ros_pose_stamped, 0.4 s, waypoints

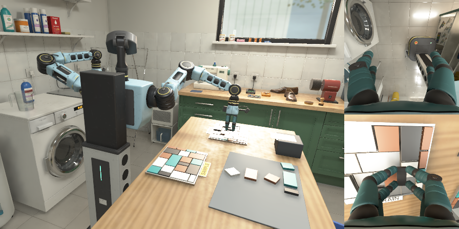R 300 -563 55, -17 -1 -98, -98 0 17, 15, tips 19 -16 130, 19 16 130, -19 16 130, -19 -16 130. L 300 349 200, -1 1 -100, 0 -100 -1, 112, tips 19 66 131, 19 -66 131, -19 -66 131, -19 66 131. Base. Camera -899 -647 522, 89 33 -32, 36 -93 3
right_pose: {position: {x: 0.3000, y: -0.5633, z: 0.0548}, orientation: {x: 0.704, y: -0.705, z: -0.058, w: 0.066}}
right_gripper: {position: 0.0151}
right_thumb: {thumb_x: 0.0187, thumb_y: -0.0157, thumb_z: 0.1300}
right_index: {index_x: 0.0186, index_y: 0.0156, index_z: 0.1301}
right_middle: {middle_x: -0.0186, middle_y: 0.0159, middle_z: 0.1300}
right_ring: {ring_x: -0.0186, ring_y: -0.0156, ring_z: 0.1299}
left_pose: {position: {x: 0.3000, y: 0.3493, z: 0.2001}, orientation: {x: -1.000, y: -0.002, z: 0.003, w: 0.004}}
left_gripper: {position: 0.1117}
left_thumb: {thumb_x: 0.0186, thumb_y: 0.0661, thumb_z: 0.1310}
left_index: {index_x: 0.0186, index_y: -0.0661, index_z: 0.1311}
left_middle: {middle_x: -0.0186, middle_y: -0.0661, middle_z: 0.1311}
left_ring: {ring_x: -0.0186, ring_y: 0.0661, ring_z: 0.1310}
base: {forward: 0.0000, left: 0.0000, turn_left: 0.000}

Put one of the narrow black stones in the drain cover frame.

right_pose: {position: {x: 0.3596, y: -0.5355, z: 0.0383}, orientation: {x: 0.705, y: -0.702, z: -0.072, w: 0.073}}
right_gripper: {position: 0.0003}
right_thumb: {thumb_x: 0.0187, thumb_y: -0.0019, thumb_z: 0.1247}
right_index: {index_x: 0.0186, index_y: -0.0064, index_z: 0.1197}
right_middle: {middle_x: -0.0186, middle_y: -0.0049, middle_z: 0.1206}
right_ring: {ring_x: -0.0186, ring_y: 0.0052, ring_z: 0.1205}
left_pose: {position: {x: 0.2997, y: 0.3494, z: 0.2002}, orientation: {x: -1.000, y: -0.002, z: 0.003, w: 0.003}}
base: {forward: -0.0002, left: 0.0001, turn_left: 0.000}
